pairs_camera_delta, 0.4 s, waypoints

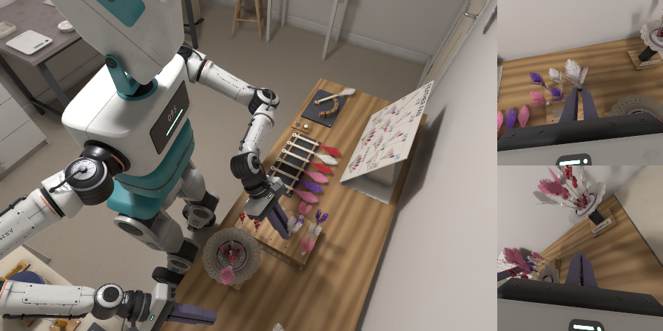R -100 397 785, 87 33 37, -46 82 34, 4. L 112 199 890, 47 77 43, -58 64 -51, 11. Base. Camera 1006, -1 -58 -82

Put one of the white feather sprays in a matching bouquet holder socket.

R: position x=+0 y=+0 z=+0 rotation rx=+0.0 ry=+0.0 rz=+0.1 grip=+3 | L: position x=-33 y=-1 z=-38 rotation rx=+0.2 ry=+2.6 rz=+16.7 grip=-3 | base forward=+0 left=+0 turn_left=+0.0
